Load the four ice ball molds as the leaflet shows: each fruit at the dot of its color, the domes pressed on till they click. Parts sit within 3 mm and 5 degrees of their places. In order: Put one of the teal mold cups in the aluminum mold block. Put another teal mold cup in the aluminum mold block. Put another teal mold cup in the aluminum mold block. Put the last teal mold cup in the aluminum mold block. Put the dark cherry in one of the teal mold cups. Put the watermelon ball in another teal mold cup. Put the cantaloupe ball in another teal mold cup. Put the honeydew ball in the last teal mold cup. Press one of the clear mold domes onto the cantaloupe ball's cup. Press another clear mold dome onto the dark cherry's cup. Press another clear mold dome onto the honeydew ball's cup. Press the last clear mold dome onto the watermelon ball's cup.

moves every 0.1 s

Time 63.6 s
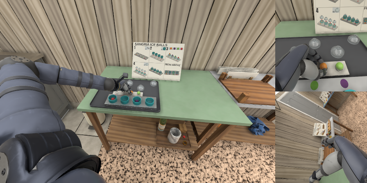C541 R627505255514493599595529489096t515488623i521606624m504606625r487607622l472604602e628565175 L489620390557582508514500401007t515468625i515436625m506456574r490460566l478461559e404543327 E534541

L500499500
L500492500i501509497m500500497r500500497l501500497
L502485499m500500497r500500497l501500497
L508477493500502500500t501491498i501510498m500500497
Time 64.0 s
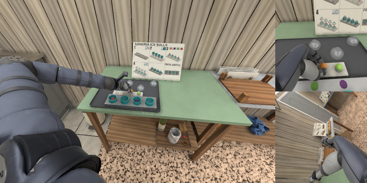C541 R627505255514493599595529489096t515488623i521606624m504606625r487607622l472604602e628565174 L490617390557582508514500401005t515467624i515438625m506456570r490460562l479461555e403542326 E534541

L516474485500503500500m500500497r500500497l500500498
L526482477500505500500t501490497m500500497r500500497l500500498
L534492471500506500500t502489497i502511497m500500497l500499498
L538499468500506500500
